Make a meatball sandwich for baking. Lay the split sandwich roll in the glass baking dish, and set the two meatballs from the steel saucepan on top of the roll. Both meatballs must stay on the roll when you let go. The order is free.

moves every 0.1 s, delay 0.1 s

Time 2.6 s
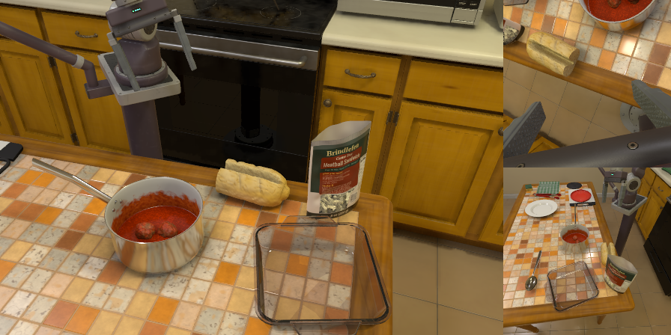C538 R456601450531593482407525472110e442505513

hold
R505503497499498499500
R512507492497495499500
R523513486495491497500
R532517480493486496500
R539521477491484495500
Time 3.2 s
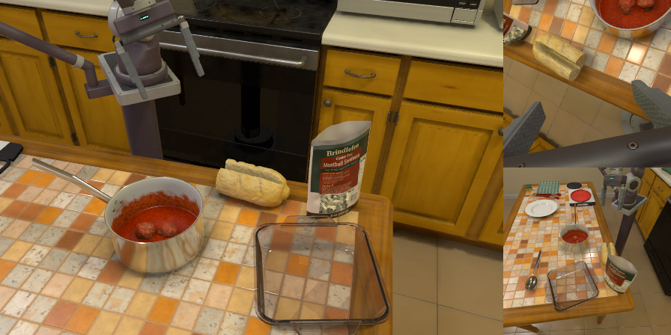C538 R461605446534592480410526464110e440504508

R541523477489483495500
R540524479488483495500
R540525479488483495500
R536525482489485496500e469522415
R528522487491488497500e448535410
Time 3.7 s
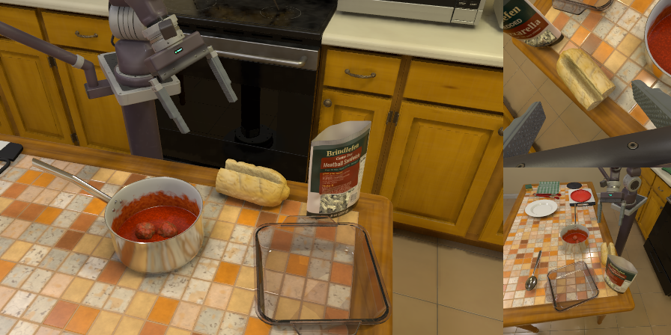C538 R480617436547585476426523437110e433504479

R522515490493490497500e444545418
R523513489492490496500e458553426
R526519489490488495500e480559430
R529524491488486495500e497562436
R528528494487485495500e507562445
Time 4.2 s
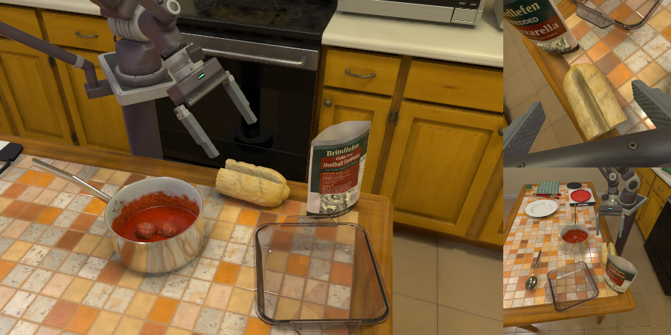C538 R492626431555579474441516421110e415525440

R523528497487486496500
R518525500488488496500
R513520501490491497500
R509515502493493498500
R505509502496496499500
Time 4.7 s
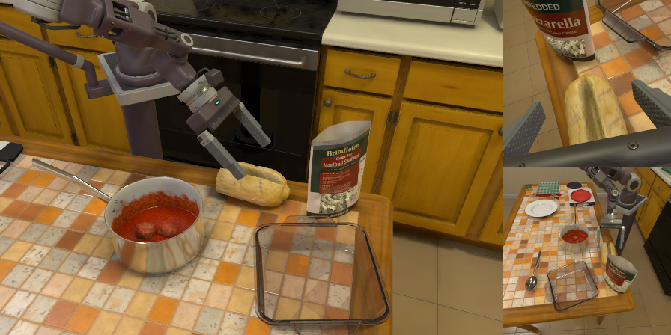C538 R502638429565571472458502409110e419551420

R503505501
hold
hold
hold
R499511499500498500500
R499523499
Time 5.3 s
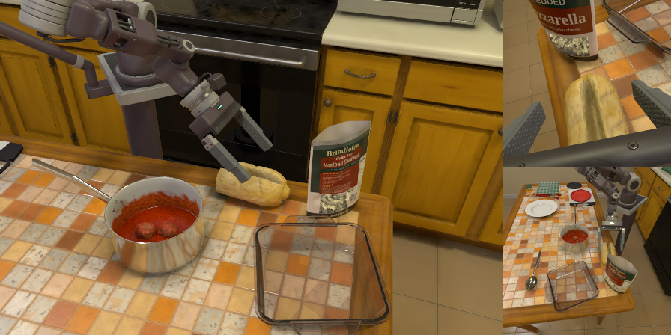C538 R503640430566570472461500408110e421556418

R499532499500497500500
R499533500
R499528500
R499520500500500500460
R500511500500500500460
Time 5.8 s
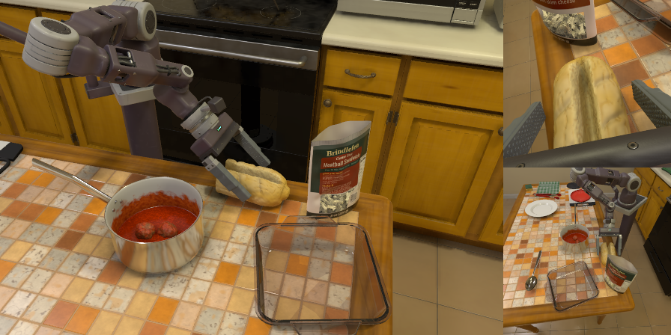C538 R503653429567569474464500407110e419571414

R500505500500500501460
hold
hold
R500500500500500500466
hold
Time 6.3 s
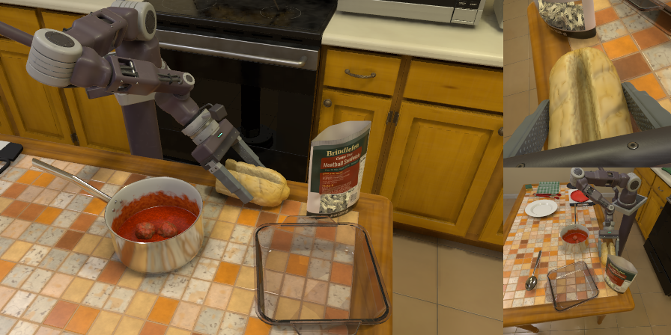C538 R503655429567570474464500407076e420574413

hold
hold
hold
hold
R500490500
R499476499
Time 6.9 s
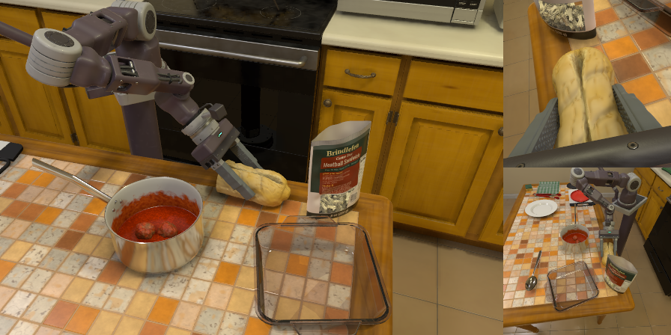C538 R503655429567570474464500407064e420574413

R497460493
R493452486
R486454473500502499500
R480461462
R477467454500502500500
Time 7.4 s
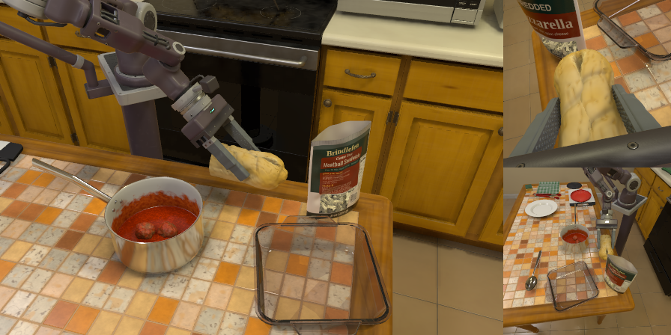C538 R499636422566570473463500407063e415550422

R478470452499502500500
R483472448499503500500
R490476446500504499500
R501481443500504499500
R511487443500504500500
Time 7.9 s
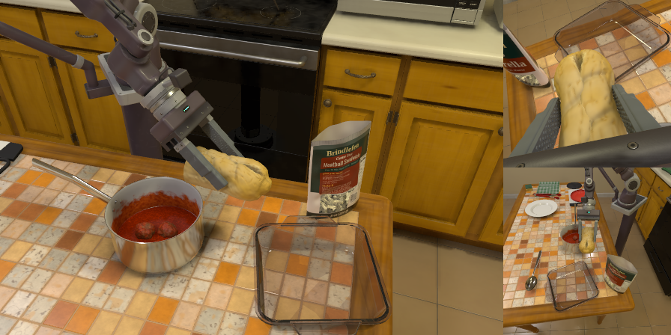C538 R490623398565570471459500409063e412530437

R524496446499504500500
R534505452499504500500
R543514461499504500500
R549520469499504500500
R552524477
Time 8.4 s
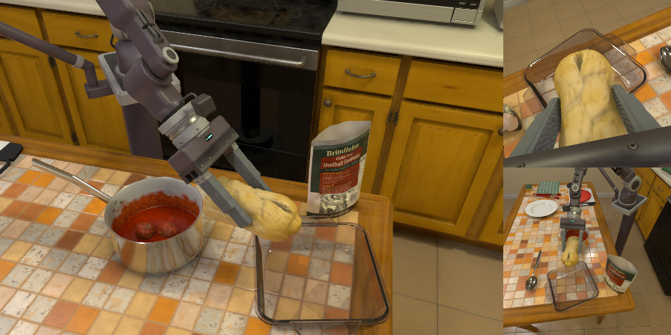C538 R504624375564570467454500411063e433532432

R552527483499503500500
R547525487500503500500
R540523491
R527520494
R514519498
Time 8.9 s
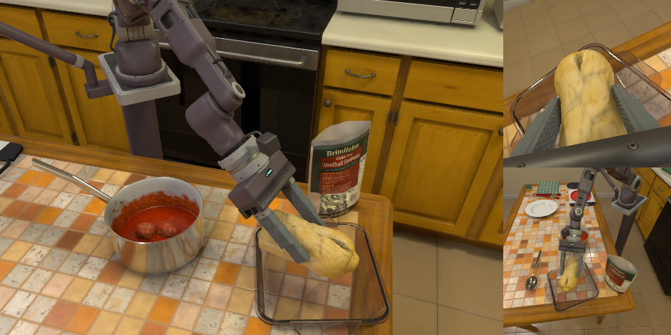C538 R525634367562570465451500413063e456545427

R505513500499501500497
R502506501499501500496
R501502501500501500508
hold
R500500500500500500497
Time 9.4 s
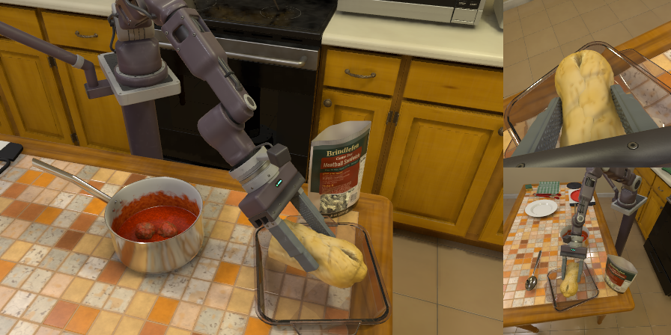C538 R528638366562570463449500414060e459549425

hold
hold
hold
hold
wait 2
R505510497
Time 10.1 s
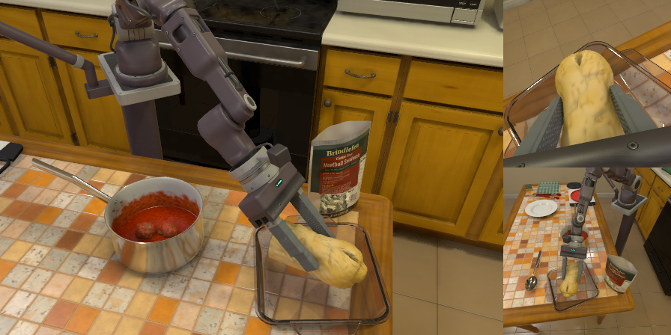C538 R528638366562569463450500414058e459549425

R510521495501500499500
R510530495
R507531497
R503527498
R501520499499500500540
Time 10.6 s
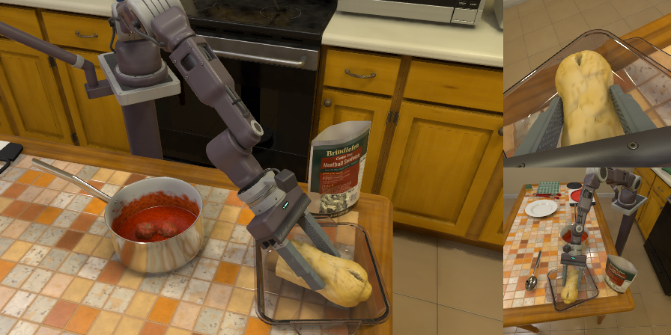C538 R531649365562569464450501414058e462558422

R500511500500500500540
R500505500500500500540
R500502500500500500531
hold
hold
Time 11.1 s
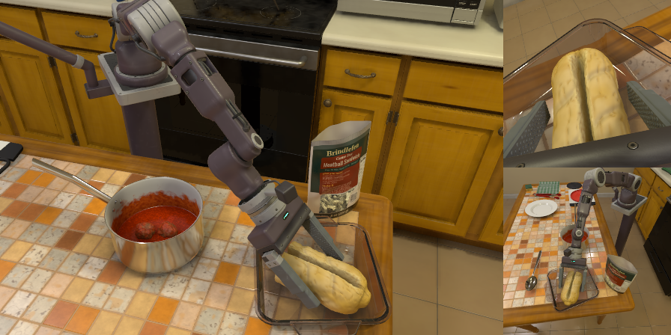C538 R531654364563569464450500414099e461563420

hold
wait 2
R500488500
R498475501500500501460
R491462506501499503460
R481458514503499506460
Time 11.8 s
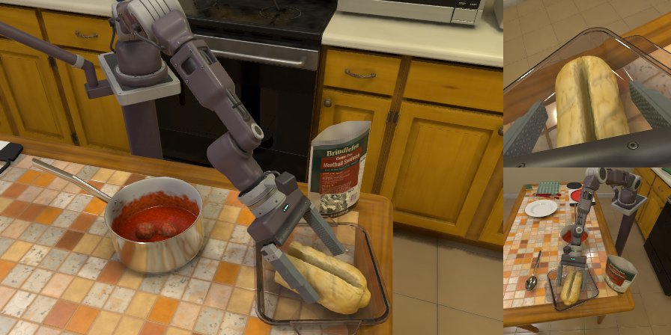C538 R531648365562570464450500414104e462559422

R467467524505499511500e501450528
R455480532507498515471e501454530
R447491535509498517500
R443493534509498517500
R441495533509498518500
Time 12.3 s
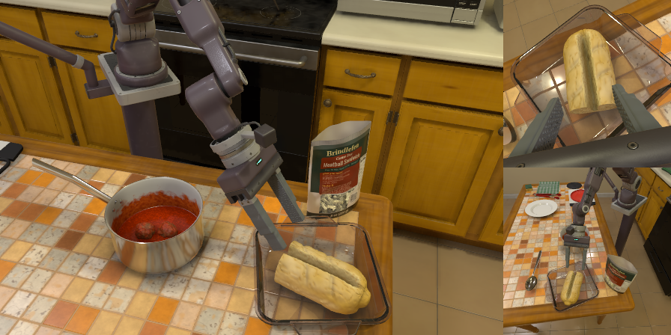C538 R513636377548583473452499412063e462538434

R439496530509497519500
R438497528510498519500
R437497526510498518500
R435498524510498518500
R436499521509497518500
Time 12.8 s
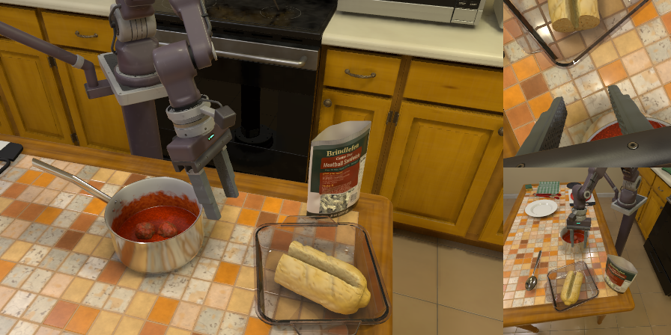C538 R484634391524596487456499410054e461527444

R440499517509497517500
R449500513508498514500
R462500508506498511500
R474501506504499508500
R486500503
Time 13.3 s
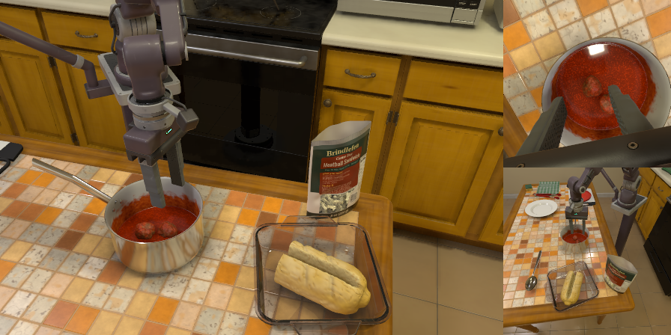C538 R460633398503600499459500409054e460525445

hold
hold
hold
R501512499500501500500
R502525498500502500500
R503540497500503500500
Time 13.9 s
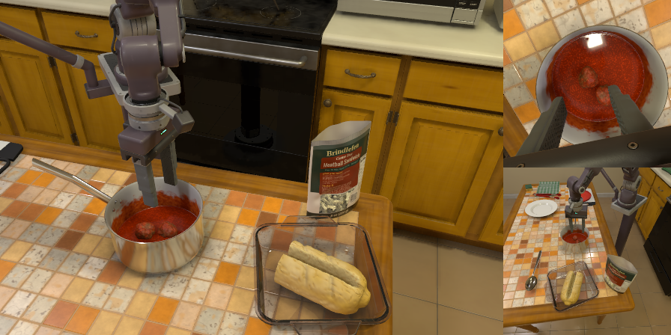C538 R458634398500600500459500409054e460526445

R503547496500504500500
R502546497e506528477
R501539498e503524481
R501528500
R500520500499500500484
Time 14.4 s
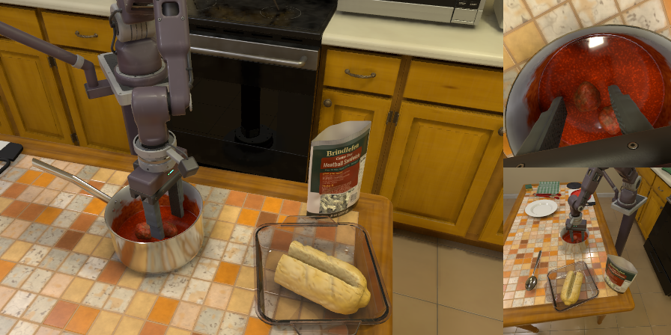C538 R459654397500600501455501411054e464538434

R500511500
R500505500
hold
hold
hold
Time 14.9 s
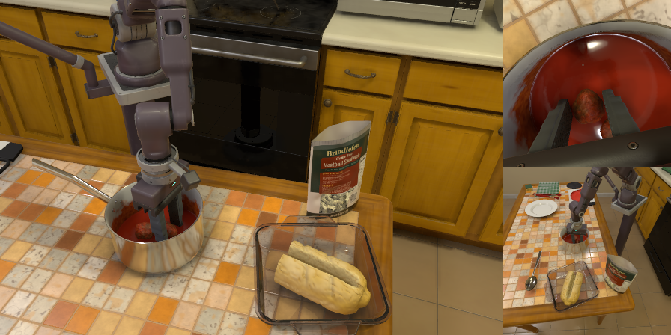C538 R459660397500600500455500411038e465542432

hold
hold
R500500500500500500497
hold
hold
hold
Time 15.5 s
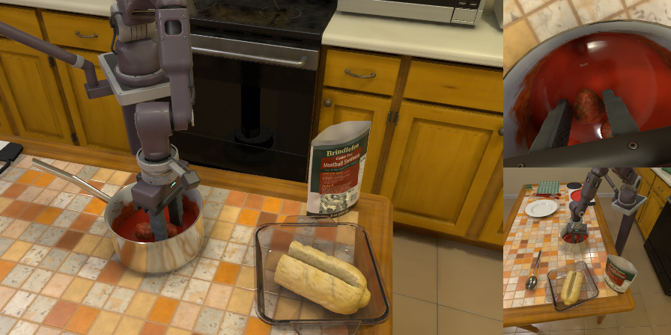C538 R459660397500600500455500411037e465542432

R500500500500500500497
hold
hold
hold
R500500500500500500497
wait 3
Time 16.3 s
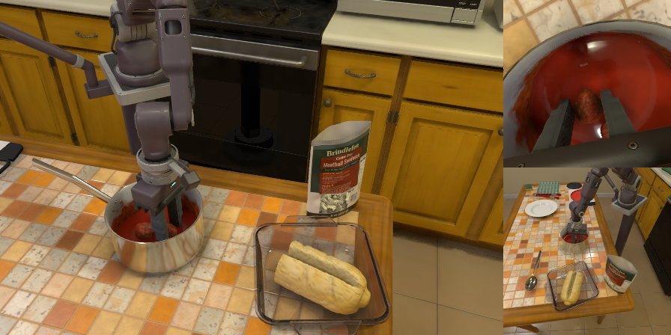C538 R459660397500600500455500411033e465542432

hold
R500500500500500500497
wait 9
R500493500
R500484500
R500468500
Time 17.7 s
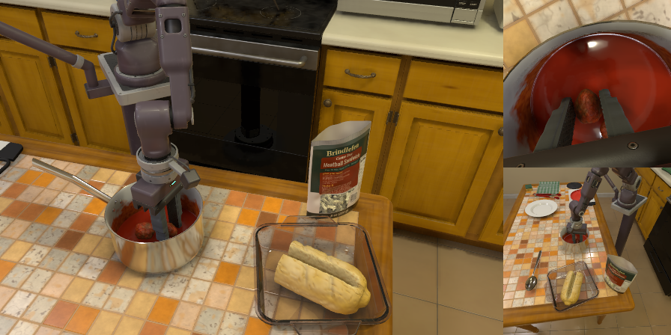C538 R459658397500600500455500411031e465542432

R500455500
R503446498500500499500
R509445496499501497500
R525457488496501493500
R542472481493502488500
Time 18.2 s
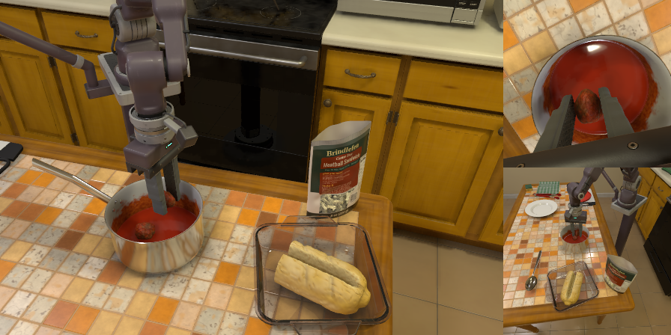C538 R461636396502600498454500411031e462529442

R555488475490502484500
R559495473489502482500
R560500472489502481500
R561501472489502481500
R560501472489503481500
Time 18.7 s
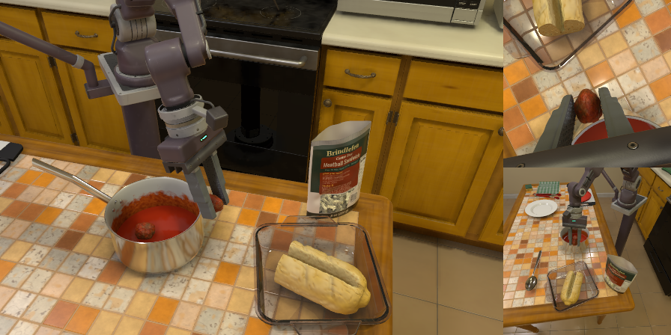C538 R487631384527595483451498413031e461528443

R560501472489502481500
R559502472489502480500
R559503472489502480500
R559504473489502480500
R558504473490502481500
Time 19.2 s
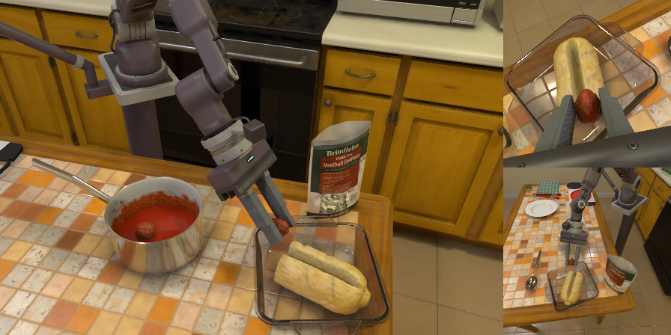C538 R515633371553578466448498415031e460536434

R555505474490502481500
R549508477491502483500
R530514484494502489500
R514520492497501494500
R503520497
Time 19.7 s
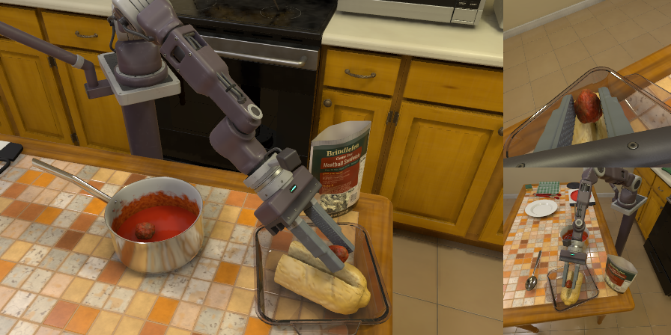C538 R536637361568559456445500416031e456556421

R501516499
R500509499
R500504500
hold
hold
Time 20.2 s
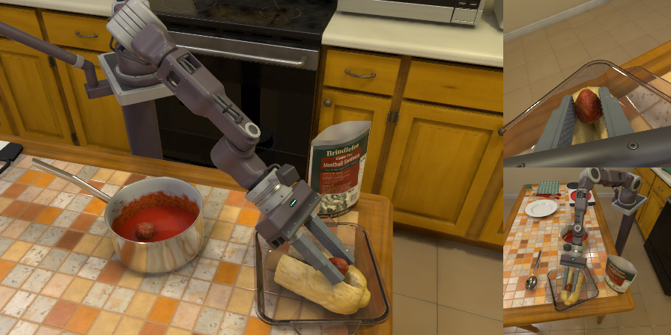C538 R537642361569557455446500416031e454563418

hold
hold
hold
hold
hold
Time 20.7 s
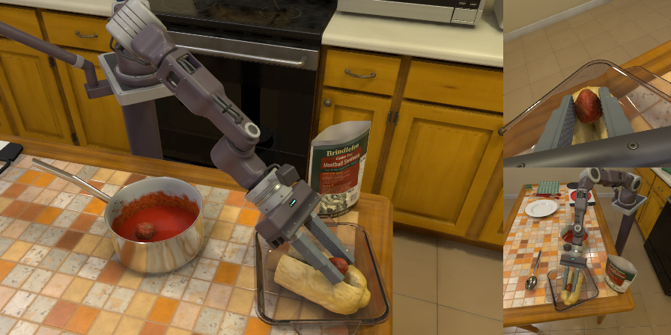C538 R537642361569557455445500416031e454563417

hold
R500500500500500500517
hold
hold
hold
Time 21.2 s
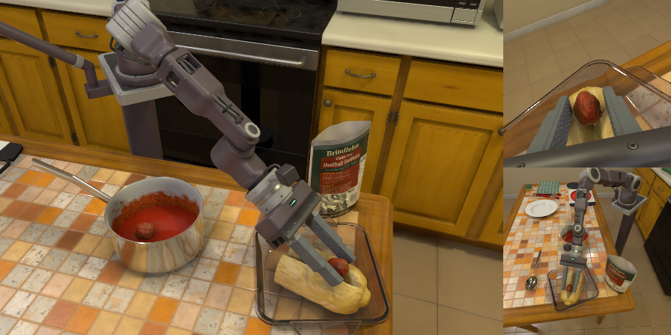C538 R537642361569557455445500416048e454563417

R500495500
R500484500
R491477504501500502506
R474477511504500507500
R457483517508500512500
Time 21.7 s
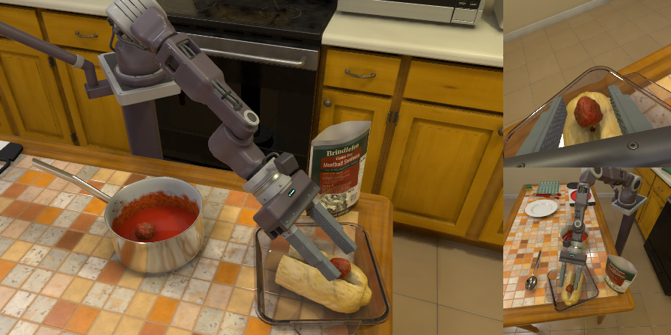C538 R535636362568559456445500416054e454558419

R446489520510500515500e506450530
R441495522510500516500e503458528
R438498524510500516500
R439499524511500516500
R438500523511500517500
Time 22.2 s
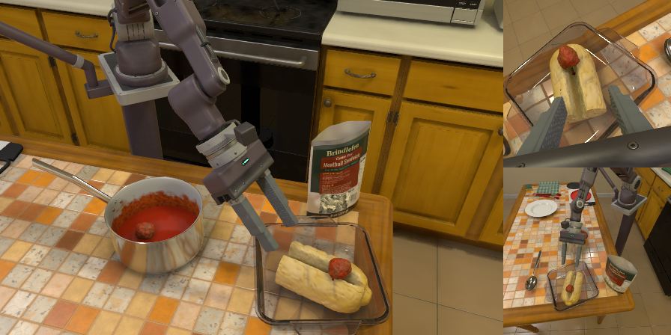C538 R509632372552578466446500416054e455537431

R438501524511500517500
R438501524511500517500
R438501525511500517500
R438502525511500518500
R438502525511500517500
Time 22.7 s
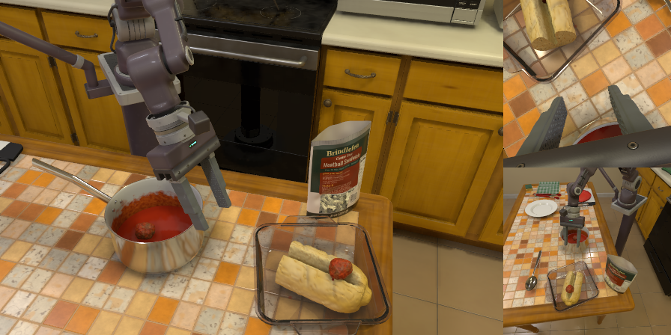C538 R480632383530593481445501416054e455528440

R438503524510500517500
R442502523510500516500
R448503521509500515500
R458502517508500512500
R469502512506500509500
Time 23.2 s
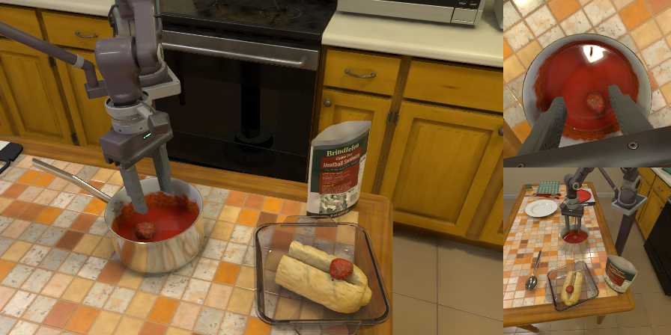C538 R454633394507600496445500416054e455525443

R480501507504500506500
hold
hold
hold
hold
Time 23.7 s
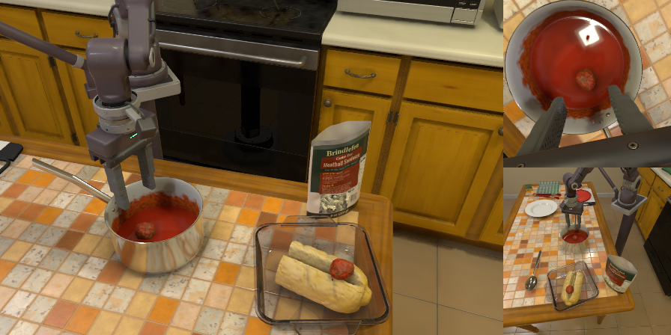C538 R447633396500600500445500416054e455526442

hold
hold
hold
hold
hold
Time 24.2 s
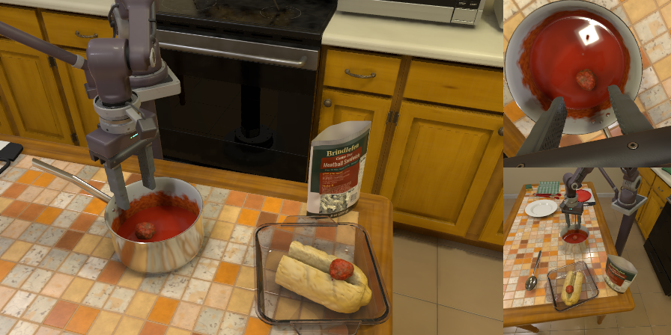C538 R447633396500600500445500416054e455526442

hold
hold
hold
hold
hold
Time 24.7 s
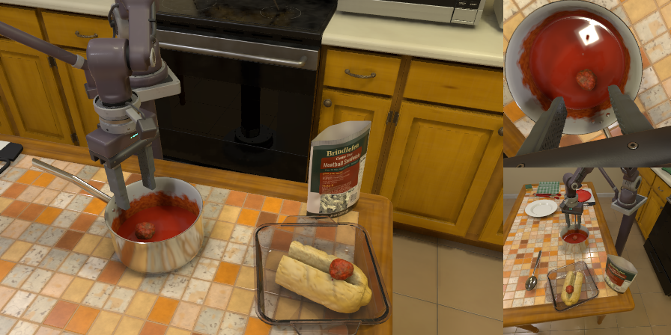C538 R447633396500600500445500416054e455526442

hold
hold
hold
hold
hold
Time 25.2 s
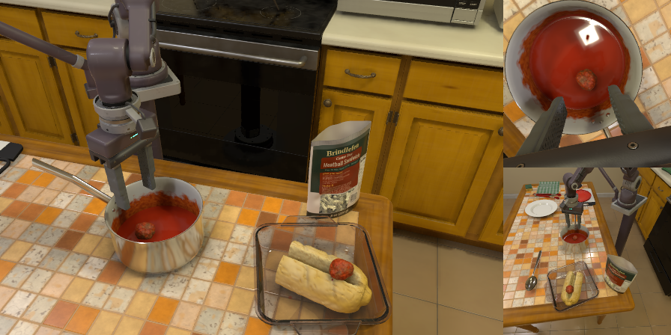C538 R447633396500600500445500416054e455526442

hold
hold
hold
R500512500500502500500
R501524500500504500500
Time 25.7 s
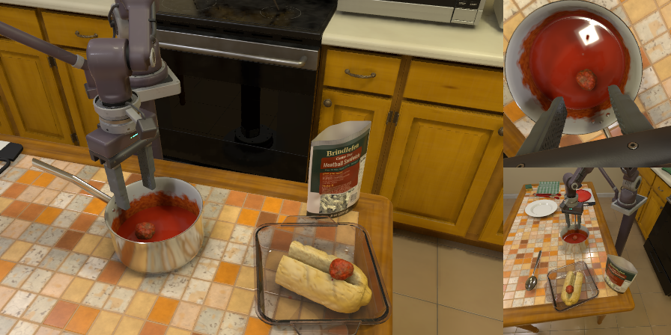C538 R447633396500600500445500417054e455526442

R502539499500506500500
R502547499500507500500
R501547499499506500500
R500539499
R500528500e499517487
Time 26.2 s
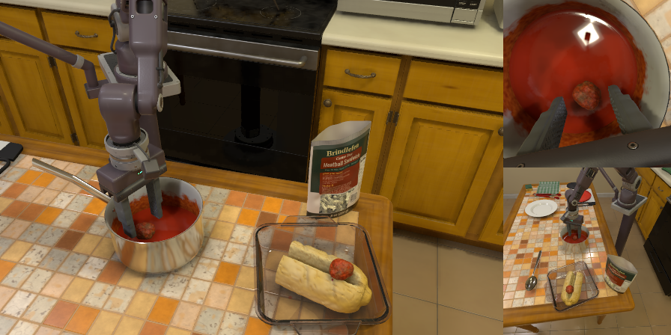C538 R448653396500600500437500422054e458536434

R500519500500500500486e498512491
R500511500e499507495
Re500503498
hold
R500500500
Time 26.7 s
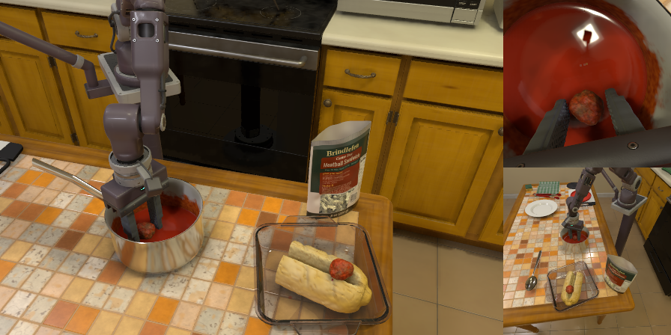C538 R448660396500600500437500422040e458542429

hold
hold
hold
hold
hold
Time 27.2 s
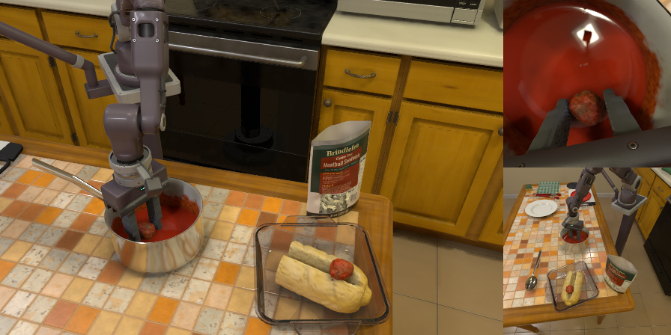C538 R448660396500600500437500422040e458542429

hold
hold
R500500500500500500497
hold
hold
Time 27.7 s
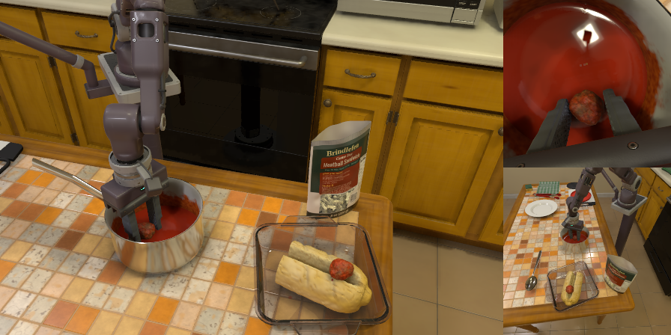C538 R448660396500600500437500422040e458542429

R500500500500500500496
R500500500500500500497
hold
hold
hold
